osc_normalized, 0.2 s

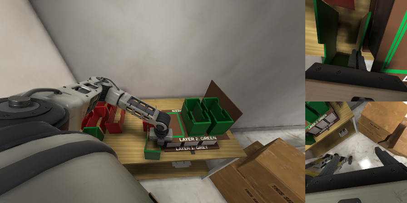R 266 -362 405, 37 14 -92, 36 -93 0, 110. L 334 177 75, 0 0 -100, 56 -83 0, 3. Base. Head 38 43. Camera 105 51 637, 58 45 -68, 62 -79 0

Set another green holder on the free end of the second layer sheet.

[0.000, 0.000, 0.000, 0.000, 0.000, 0.000, -1.00, 0.000, 0.000, 0.150, 0.000, 0.000, 0.000, 1.00, 0.000, 0.000, 0.000, 0.000, 0.000]
